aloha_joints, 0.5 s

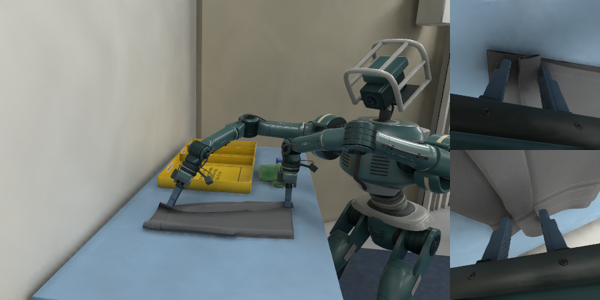R joints 98 50 -108 70 -96 51 -114, 660 -388 38, 53 -4 -85, 57 76 32, 39. L joints 110 -22 -105 85 109 -72 56, 287 -183 28, 5 3 -100, 72 69 5, 39. Torso joints 265. Base. Camera 1213 666 555, -58 -77 -26, -81 59 2
[1.919, -0.390, -1.831, 1.487, 1.904, -1.263, 0.978, 0.36, 1.704, 0.874, -1.887, 1.218, -1.672, 0.894, -1.991, 0.35, 0.265, 0.000, 0.000, 0.000]

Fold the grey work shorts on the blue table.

[1.918, -0.390, -1.831, 1.486, 1.904, -1.264, 0.978, 0.46, 1.709, 0.878, -1.886, 1.225, -1.674, 0.900, -1.989, 0.45, 0.265, 0.000, 0.000, 0.000]
